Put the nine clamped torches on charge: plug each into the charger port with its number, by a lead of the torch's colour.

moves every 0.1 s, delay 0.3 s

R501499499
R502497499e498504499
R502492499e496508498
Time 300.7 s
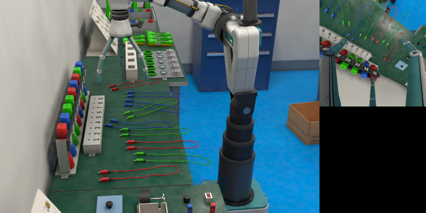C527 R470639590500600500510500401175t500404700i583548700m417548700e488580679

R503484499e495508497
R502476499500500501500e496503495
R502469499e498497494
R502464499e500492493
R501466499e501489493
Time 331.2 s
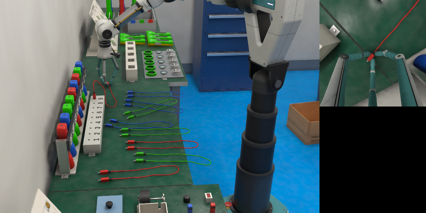C527 R435711734500600500410500456015t500486700i512507700m487507700e515590730

Rt500525489i474482486m526482486
Rt500525489i477482487m520481488
Rt500517494i486486493m510485494
Rt500516494i487486493m509484494
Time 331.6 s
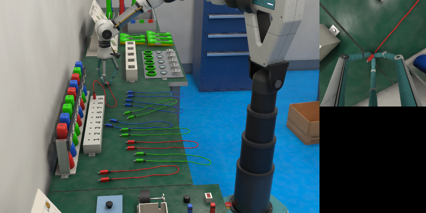C527 R435711734500600500410500456007t500488699i506506698m495507697e515590730

Rt500517494i487485493
Rt500518493i488485493
hold
Rt500520493i489486494m509485494
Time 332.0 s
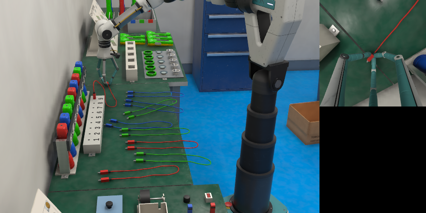C527 R435711734500600500410500456007t500488699i506506698m495506697e515590730

hold
hold
Rt500520492i490485494m508484494
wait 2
R503485499i491485494m507484494
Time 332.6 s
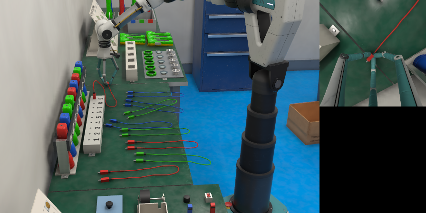C527 R435711734500600500410500456007t500487699i506505698m494506697e515590730

R503471499
R502453499
R503441498t500522492i493485495m506484495
R502430497
R503423495500498500500
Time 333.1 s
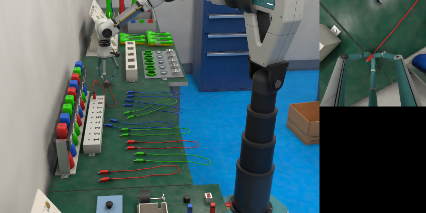C527 R435707734500600500410500456007t500487699i506505697m494505697e518588732

R504420493501491503500
R506421491501483506500i492483494m507483494
R508429488502473511500t500524490i489481492m510481492
R508438486504465514500t500522491i492483494m507483494
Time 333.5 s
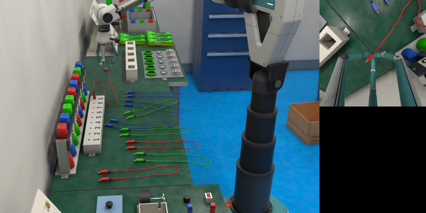C527 R435685733499600500411499455007t500487699i506505697m494505697e526582739

R508449484506460517500t500520493i494485495m505485496
R508458483508457518500t500523492i491483494m508483494
R508466482510456518500t500527489i488481492m511481492
R508471481512456518500t500529488i486480490m513479490
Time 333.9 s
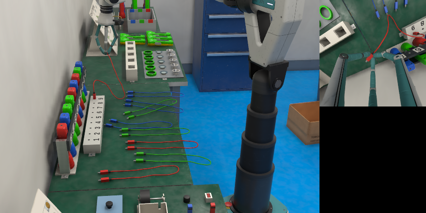C527 R436664729487599501428492431007t500486699i506504697m494504697e538579746

R507475480515457517500t500528489
R507478479517457517500i487480491m512479491
R507482477520458517500t500528488i488480491
R507484476521459517500
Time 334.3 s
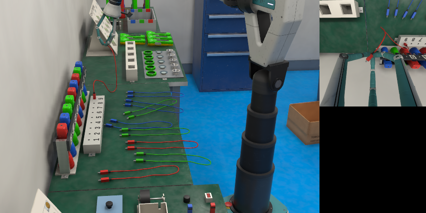C527 R437653724467594501470491405006t500486699i506503697m494504697e550577751

R506487474523460517500
R505489474525461517500i489480492m511479491
R505491473527462518500e520519505
R504493472529464518500e517520504
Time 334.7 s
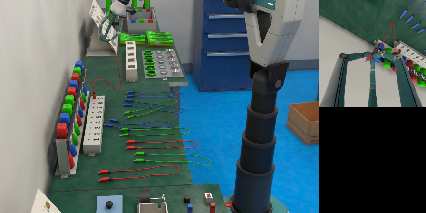C527 R437647717450586502516512402006t500486699i505503697m494503697e559575753

R503495470531465518500e512520503
R502499468533466518500
R501500468534468517500
R500502469536470517500
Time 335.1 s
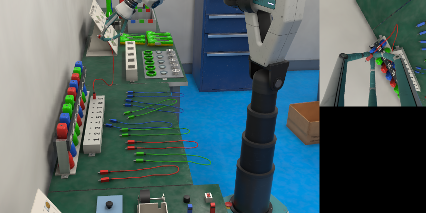C527 R437643710433575502547544423006t500485699i505503697m493503697e564578754

R500503469537472517500
R498504469538474517500e482504497
R497506470540476517500t500529488i491480492
R495506470541477516500
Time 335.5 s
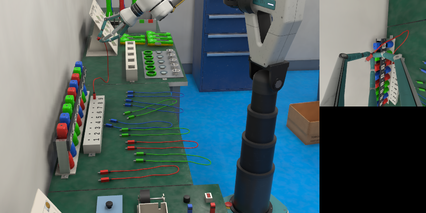C527 R436643700420560503556576466006t500485699i505503697m493503697e562579754

R494507470542478514500
R492507470543479511500
R491507470544480508500t500526490i493483494m509482493
R490507471545481505500t500522492i497487497m506486496
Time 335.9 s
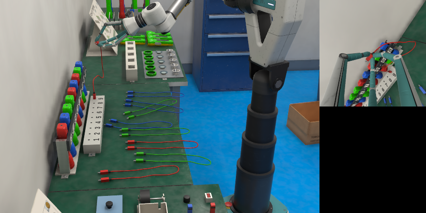C527 R434644691410544503544588517006t500485699i505503697m493503697e553580752

R488507472546482503500
R487508474546483501500i496486496m506486495
R486508475547483500500t500524491
R485508476547483500500
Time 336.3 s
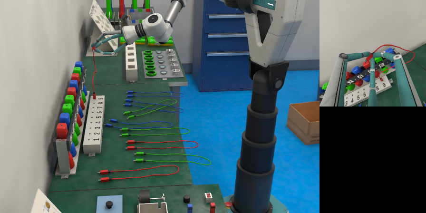C527 R430646682406535502528571565007t500485699i506504698m493503698e541581747

R482509477547484499500
R479510477545484499500
R473512478539486499500e469509479
R469514479532488500500
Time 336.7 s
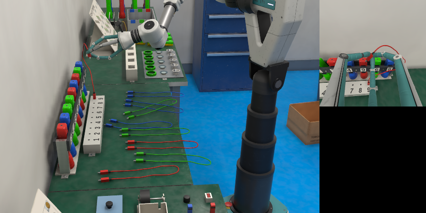C527 R425649674406534502512529595007t500486699i506504698m493504698e532585742

R470513483521492500500
R474512489
R483508494
hold
